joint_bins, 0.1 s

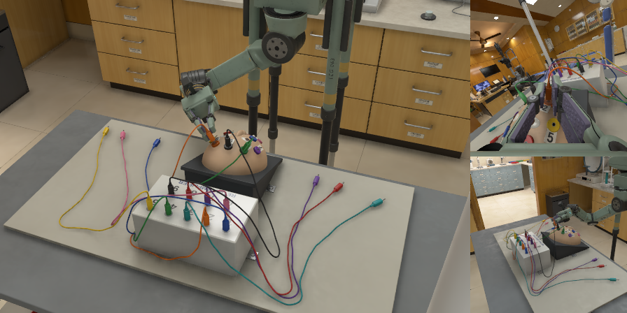R joints 95 52 -76 135 -106 33 20, 724 -39 174, 84 54 4, 50 -76 -42, 11. Torso joints 617. Base. Camera 1649 410 896, -73 -30 -62, -37 93 -2

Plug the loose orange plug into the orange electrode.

128 129 128 128 129 128 128 0 128 128 128 128
